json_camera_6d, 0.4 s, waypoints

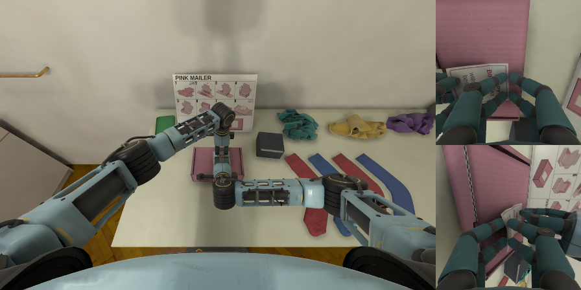R 15 84 660, -1 -25 97, -1 -97 -25, 2, tips 19 -12 129, 19 6 128, -19 6 128, -19 -9 129. L 17 23 716, 0 58 82, 1 -82 58, 2, tips 19 9 131, 19 -9 131, -19 -9 131, -19 9 131. Base. Head 0 54. Camera 1466, 0 -58 -81
{"right": {"position": [0.015, 0.084, 0.660], "rotation": [-1.000, 0.014, -0.011, -0.011, -0.968, -0.251], "gripper": 0.002, "thumb": [0.019, -0.012, 0.129], "index": [0.019, 0.006, 0.128], "middle": [-0.019, 0.006, 0.128], "ring": [-0.019, -0.009, 0.129]}, "left": {"position": [0.017, 0.023, 0.716], "rotation": [-1.000, -0.006, 0.006, 0.008, -0.815, 0.579], "gripper": 0.002, "thumb": [0.019, 0.009, 0.131], "index": [0.019, -0.009, 0.131], "middle": [-0.019, -0.009, 0.131], "ring": [-0.019, 0.009, 0.131]}, "base": [0.000, 0.000, 0.000], "head": [-0.002, 0.950]}

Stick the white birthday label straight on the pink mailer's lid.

{"right": {"position": [0.014, 0.088, 0.657], "rotation": [-1.000, 0.003, -0.004, -0.002, -0.969, -0.248], "gripper": 0.006, "thumb": [0.019, -0.013, 0.129], "index": [0.019, 0.008, 0.129], "middle": [-0.019, 0.008, 0.129], "ring": [-0.019, -0.010, 0.130]}, "left": {"position": [0.016, 0.029, 0.724], "rotation": [-1.000, 0.000, -0.003, -0.002, -0.814, 0.581], "gripper": 0.007, "thumb": [0.019, 0.013, 0.132], "index": [0.019, -0.010, 0.131], "middle": [-0.019, -0.011, 0.132], "ring": [-0.019, 0.013, 0.132]}, "base": [0.000, 0.000, 0.000], "head": [-0.002, 0.950]}
